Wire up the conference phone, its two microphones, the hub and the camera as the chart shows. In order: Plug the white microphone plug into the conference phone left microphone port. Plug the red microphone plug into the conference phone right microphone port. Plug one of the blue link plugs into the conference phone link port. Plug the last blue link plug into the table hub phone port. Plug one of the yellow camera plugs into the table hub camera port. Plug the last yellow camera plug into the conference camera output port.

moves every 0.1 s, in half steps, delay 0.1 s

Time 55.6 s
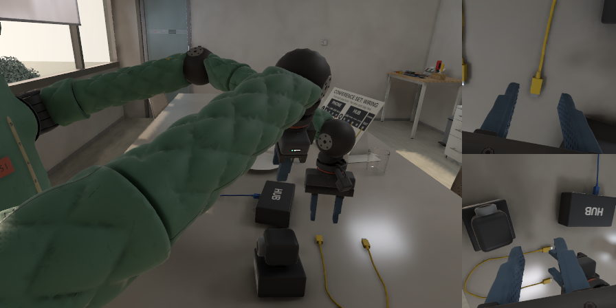C521 R525565394497591542493458590034e445543279 L560610418500600500402500518044e471522505

L499536515
L501556523500496500500e513546494
L501562523500496500500e510546495
L499556516500496500500e511548491
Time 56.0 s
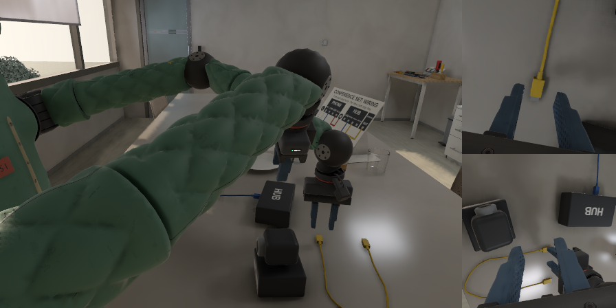C521 R525565395497591542493458590034e445543279 L560619422499600500401499516034e472525506

L499546510e511544485
L498532506e509538486
L497524503
L497512503
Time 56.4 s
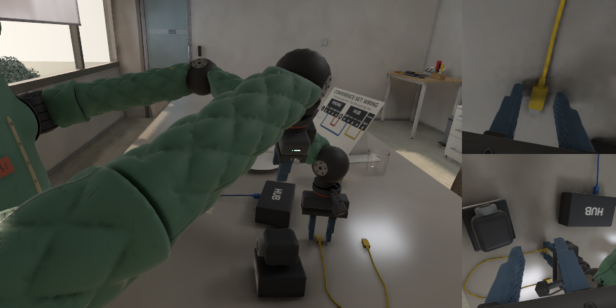C521 R525565394497591542493458590034e445543279 L560628423499600500401499515034e473530507

L499502502
hold
hold
L497496501500500500466
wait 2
